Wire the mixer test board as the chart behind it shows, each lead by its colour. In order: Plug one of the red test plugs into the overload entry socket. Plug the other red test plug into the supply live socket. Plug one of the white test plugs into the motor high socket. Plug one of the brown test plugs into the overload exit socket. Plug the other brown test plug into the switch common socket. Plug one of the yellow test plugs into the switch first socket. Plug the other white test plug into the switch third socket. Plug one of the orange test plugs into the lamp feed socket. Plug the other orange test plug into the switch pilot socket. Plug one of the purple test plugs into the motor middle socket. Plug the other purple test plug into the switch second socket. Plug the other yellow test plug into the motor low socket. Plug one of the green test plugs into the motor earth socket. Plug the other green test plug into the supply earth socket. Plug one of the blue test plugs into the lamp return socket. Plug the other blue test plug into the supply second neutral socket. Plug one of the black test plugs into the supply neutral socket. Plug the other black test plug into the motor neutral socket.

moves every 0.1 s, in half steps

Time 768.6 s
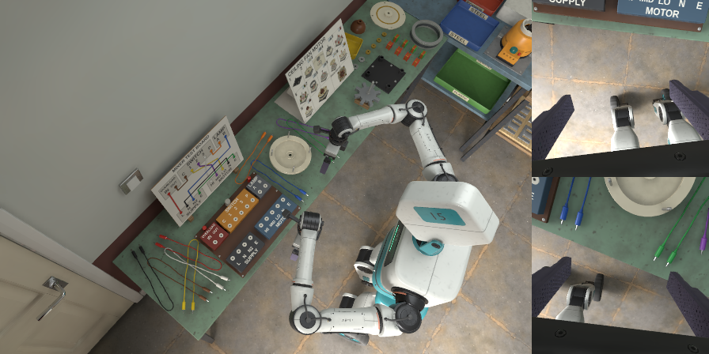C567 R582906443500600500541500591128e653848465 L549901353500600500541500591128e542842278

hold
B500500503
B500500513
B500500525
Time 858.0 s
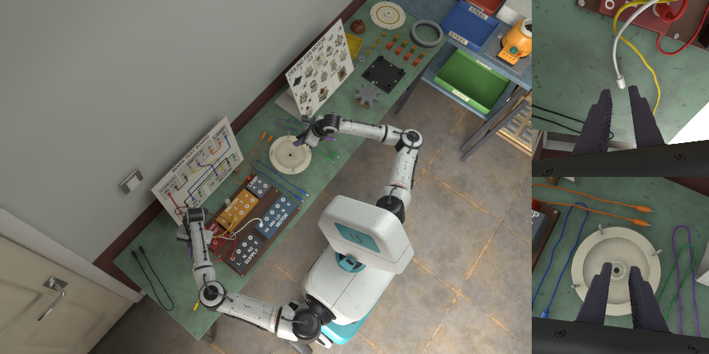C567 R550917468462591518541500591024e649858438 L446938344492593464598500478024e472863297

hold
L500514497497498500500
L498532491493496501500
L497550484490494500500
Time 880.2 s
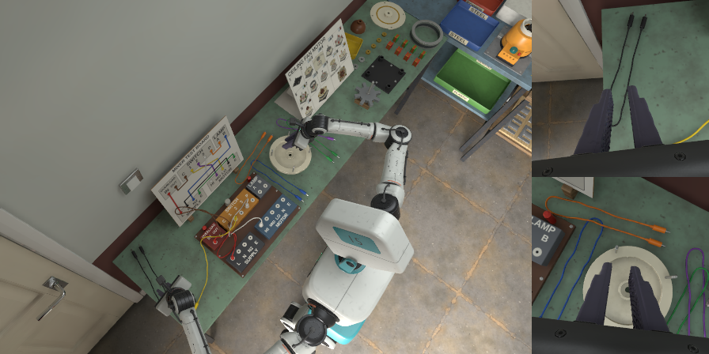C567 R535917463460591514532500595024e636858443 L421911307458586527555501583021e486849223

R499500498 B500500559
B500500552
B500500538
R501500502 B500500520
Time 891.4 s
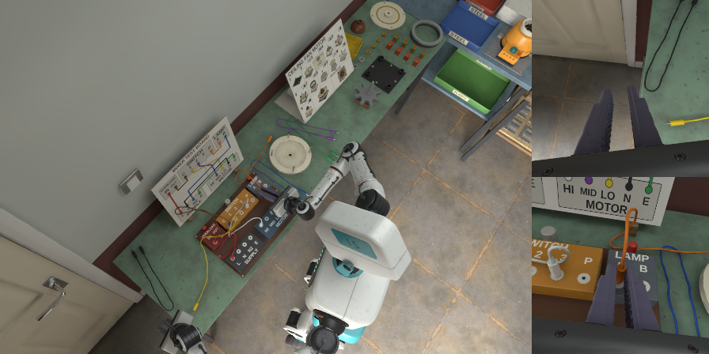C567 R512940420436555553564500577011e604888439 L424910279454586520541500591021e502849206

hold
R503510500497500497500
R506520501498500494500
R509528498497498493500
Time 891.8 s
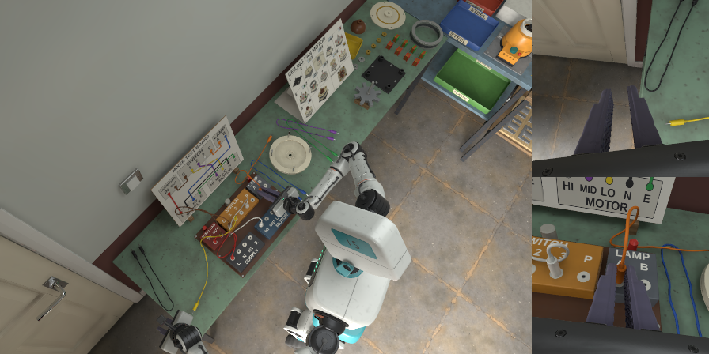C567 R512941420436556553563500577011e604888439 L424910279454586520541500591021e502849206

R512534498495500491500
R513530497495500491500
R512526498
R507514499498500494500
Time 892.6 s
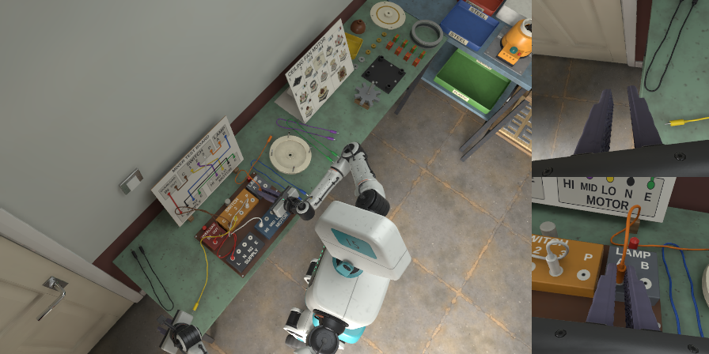C567 R512942420436556552563500578011e605888439 L424910279454586520541500591021e502849206

hold
hold
R500498500501502502510
R500498500501502502505
hold
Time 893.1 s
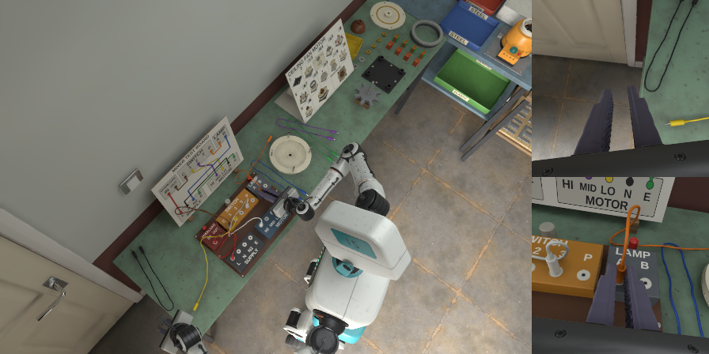C567 R512942420436555553564500577011e604888439 L424910279454586520541500591021e502849206

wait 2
R500502500
R502502499
R509498492
R517486489502498499500
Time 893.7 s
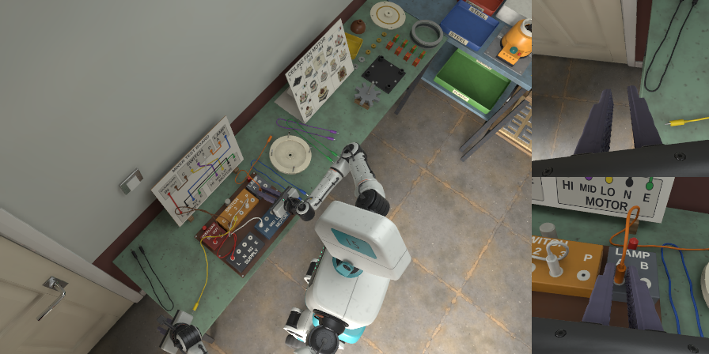C567 R512941419436555553564500577016e605889439 L424910279454586520541500591021e502849206

R521452491503498495500
R520420502507496487500e495464519
R512408531515486467500e491434530
R508412561524478450500e495418535
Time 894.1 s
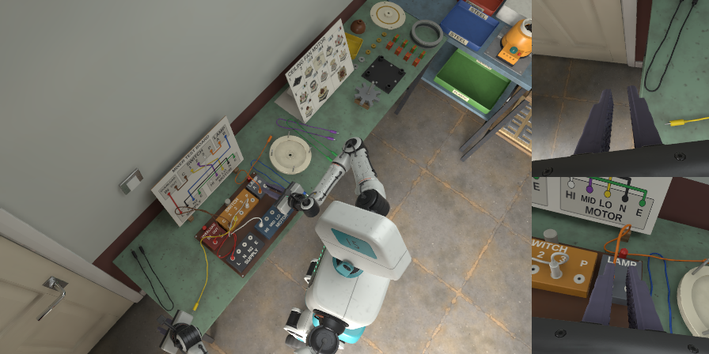C567 R516927421440560553558487580016e605880443 L424910279454586520541500591021e502849206

R509440585526472440500
R511468599525468436500
R510488605523466436500
R510496602518464437500
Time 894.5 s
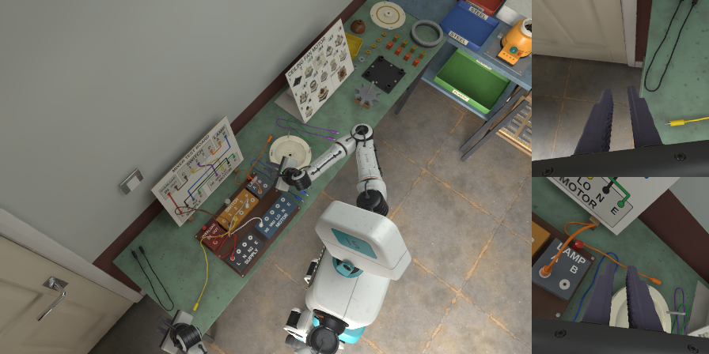C567 R518918442459574554524452584016e608865448 L424910279454586520541500591021e502849206

R511500599514460435500
R509500598511458437500
R509500598507456438500
R512502598504454438500
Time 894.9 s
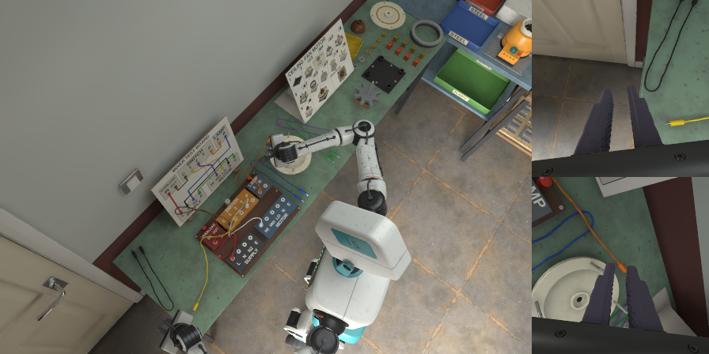C567 R521918464481584550472446580016e606860449 L424910279454586520541500591021e502849206

R511514596499454439500
R511530596498454440500
R508558586494452441500e437504492
R508582571489452445500
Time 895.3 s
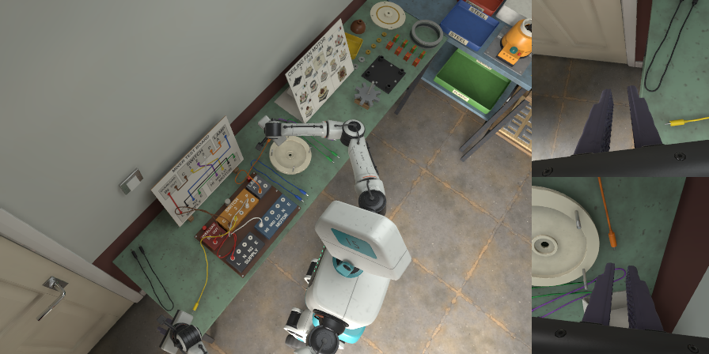C567 R523925484505590544427473563016e595860448 L424910279454586520541501591021e502849206

R505592547488458453500
R503590526490468465500
R502566512496482483500
R501538504501494494500
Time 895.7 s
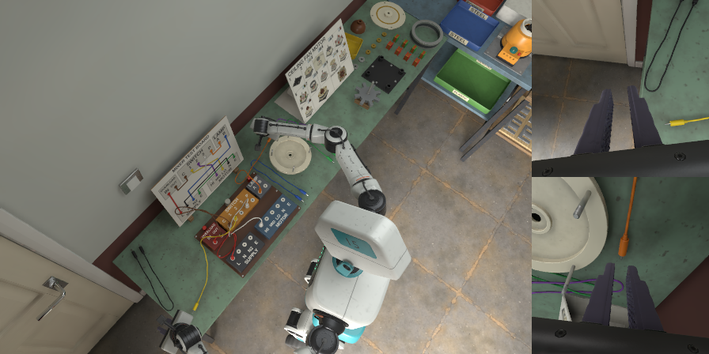C567 R524942491519590539411500545016e582866444 L424911279454586520541500591021e502849206

R501516502
hold
hold
hold
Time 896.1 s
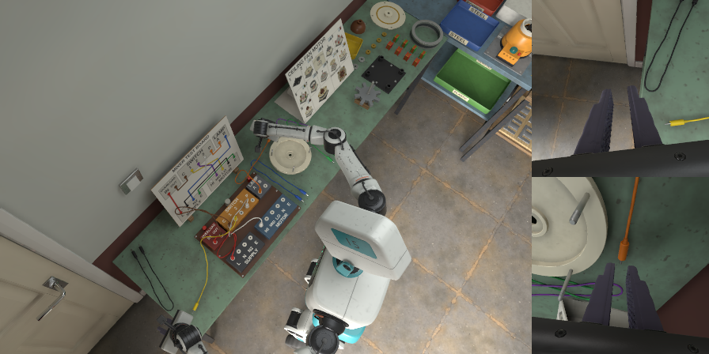C567 R524944491519590540411500545016e581866444 L424910279454586520541500591021e502849206

R500506503
R501514504
R500522503
R500526503
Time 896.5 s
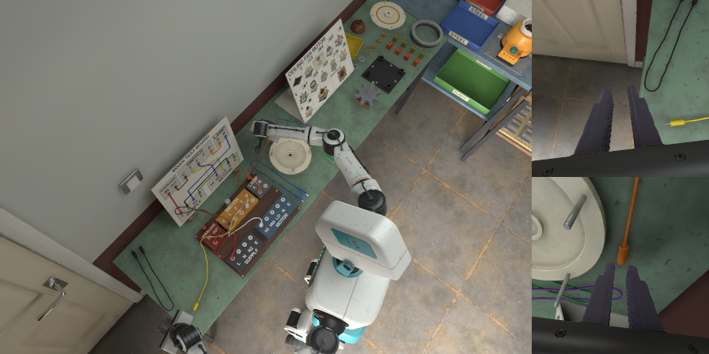C567 R524948492519590540411500545016e580868443 L424910279454586520541500591021e502849206

R500528503
R500528503
R498526501
R501522502
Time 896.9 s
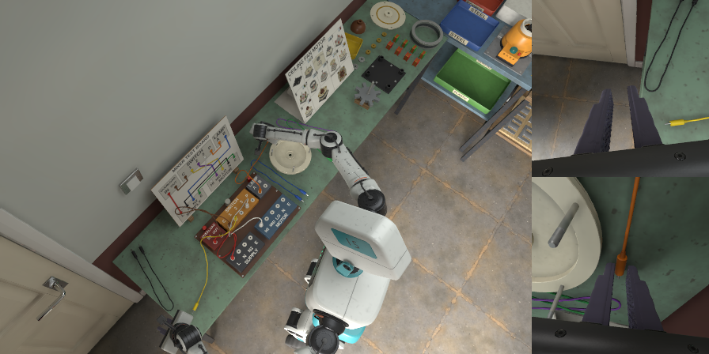C567 R524954492520590540411500545016e578870441 L424910279454586520541500591021e502849206

R501516502
R501510502
R500504500
hold
R500504500500500500484
hold
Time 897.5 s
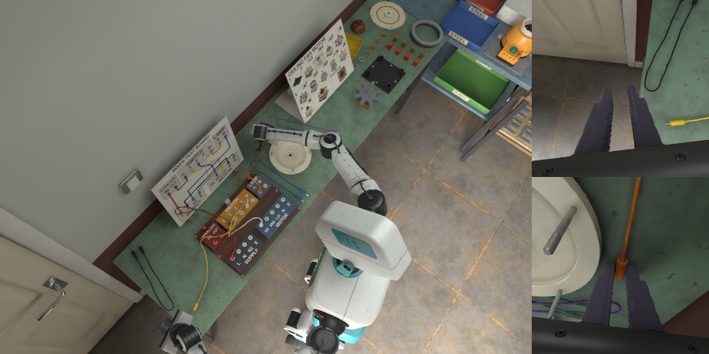C567 R524955493519590540411500545016e578871441 L424910279454586520541500591021e502849206

hold
hold
hold
hold
R502494499
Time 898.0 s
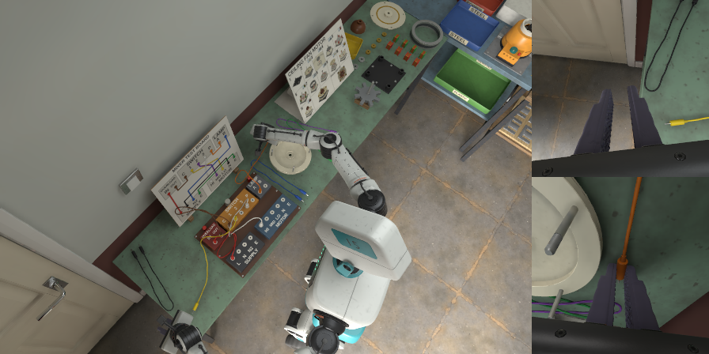C567 R524955493520590540411500545012e578871441 L424910279454586520541500591021e502849206

R506480495501502504500
R517452492506510513500
R527424486509518521500
R536404481511524530500e600452532
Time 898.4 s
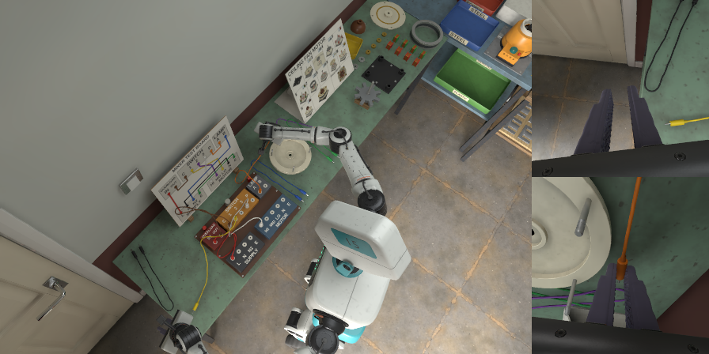C567 R528945491514589543414489551012e589867446 L424910279454586520541500591021e502849206

R541394477510530538500e608446526
R542390476510534544500
R539390471509536547500
R525396451506538549500
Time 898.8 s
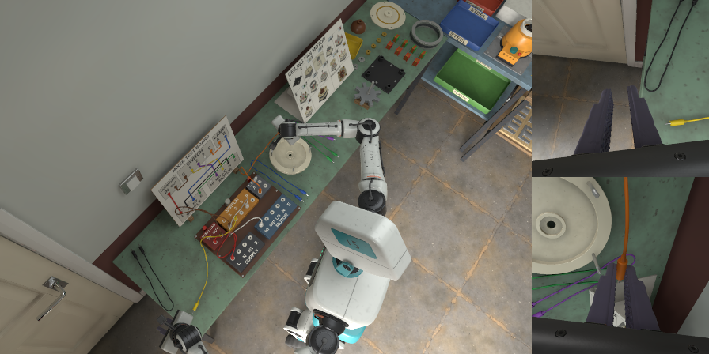C567 R536922485496587549437459566012e614856449 L424910279454586520541500591021e502849206

R509408431504538553500
R482438411501538556500
R460466396498538558500
R446488389495536561500
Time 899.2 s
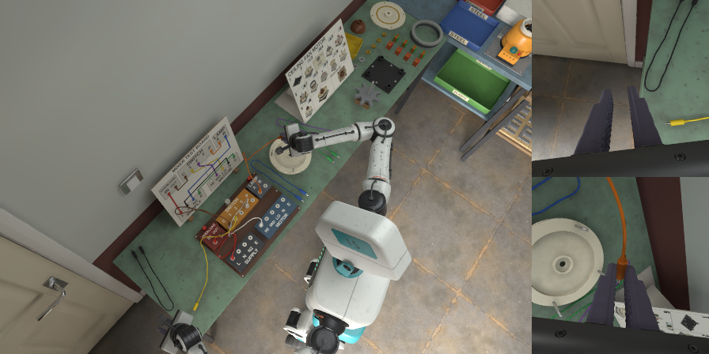C567 R533907466475580555480440577012e623853448 L424910279454586520541500591021e502849206

R441496388491534562500
R441500388488530561500
R441500388485528561500e429542501
R441502388482526561500e417552495
